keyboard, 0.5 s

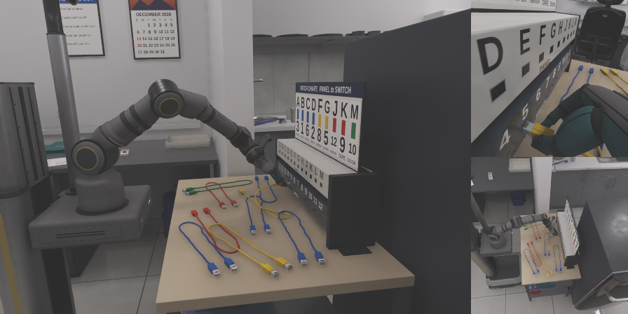R 148 326 985, 61 79 7, 11 0 -99, 4, tips 13 28 104, 13 51 105, 5 38 53. Base. Camera 394, -1 23 97, 100 3 0

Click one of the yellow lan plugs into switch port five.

> d6 w2 i2 e2 x3 thumb 0 3 -1 index 0 -4 -1
